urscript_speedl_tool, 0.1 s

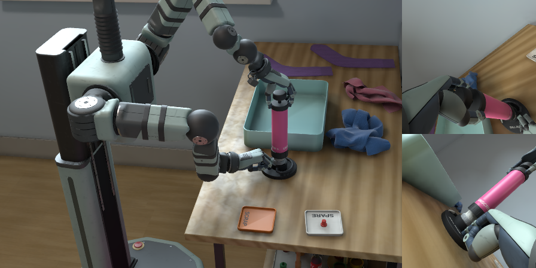R 127 1141 1542, 62 77 13, 76 -64 15, 0, tips 18 37 67, 14 43 105, 5 37 62, -9 34 56. L 166 918 1556, 0 100 0, -99 0 -16, 44, tips 13 -11 105, 18 -67 105, 3 -68 105, -10 -62 102. Base. Camera 1158, -4 54 84, 100 7 0

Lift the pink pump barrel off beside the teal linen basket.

speedl(in_tool([0.000, 0.000, 0.000, 0.00, 0.00, 0.00]), a=5) # right
rq_move(255) # right
set_thumb([0.000, 0.000, 0.000]) # right
set_index([0.000, 0.000, 0.000]) # right
set_middle([0.000, 0.000, 0.000]) # right
set_ring([0.000, 0.000, 0.000]) # right
speedl(in_tool([-0.003, -0.021, -0.088, 0.01, 0.00, 0.18]), a=5) # left
rq_move(163) # left
set_thumb([0.000, 0.000, 0.000]) # left
set_index([0.000, 0.000, 0.000]) # left
set_middle([0.000, 0.000, 0.000]) # left
set_ring([0.000, 0.000, 0.000]) # left
set_base([0.000, 0.000, 0.00])
